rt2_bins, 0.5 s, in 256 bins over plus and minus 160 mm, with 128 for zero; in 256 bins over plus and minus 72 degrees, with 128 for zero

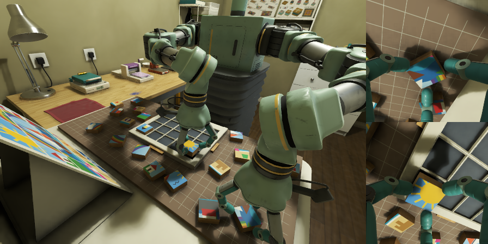R 510 137 49, -1 -1 -100, -100 -7 2, 46, tips 0 -30 136, 28 15 133, -28 15 133. L 596 352 30, -1 -1 -100, 64 77 -1, 53, tips 0 34 136, 30 -17 136, -31 -17 137. Base. Camera 845 359 377, -68 -52 -52, -63 78 4

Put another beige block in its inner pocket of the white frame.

0 128 128 121 128 128 128 199 128 128 128 128 128 128 128 128 128 128 128 128 128 128 128 170 128 127 126 126 129 126 131 129 126 128 128 128
